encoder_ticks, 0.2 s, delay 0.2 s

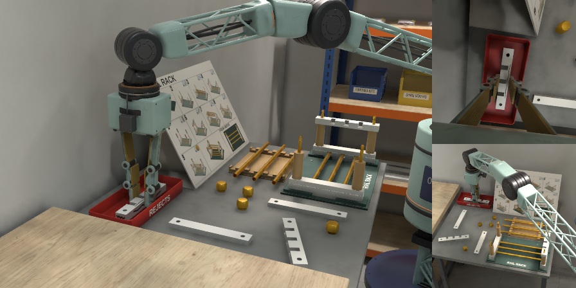R joints 20 70 31 0 79 -41, 1057 -380 833, -1 0 -100, -36 93 0, 27. Torso joints 14. Base. Camera 1700 452 1316, -69 -65 -32, -69 72 3
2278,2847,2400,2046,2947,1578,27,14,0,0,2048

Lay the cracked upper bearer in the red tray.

2278,2845,2409,2046,2939,1579,42,14,0,0,2048
